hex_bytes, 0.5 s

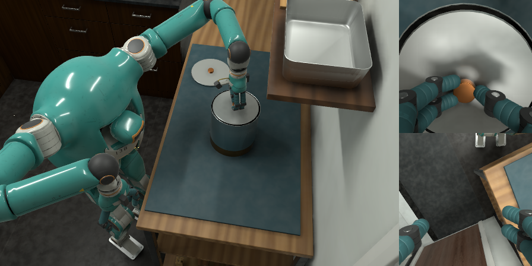R -221 940 440, 0 100 0, 55 0 84, 82, tips 0 -50 146, 12 49 147, -12 49 147. L 134 985 900, 3 100 -2, -26 3 96, 15, tips 0 18 144, 12 -14 146, -12 -15 146. Base. Camera 2051, 0 79 61, 100 0 0

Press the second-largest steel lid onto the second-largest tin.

80080080080080080057F8008008008008008008008008007FE7D08727C27F4803FFF800800800800800800800800800800800800
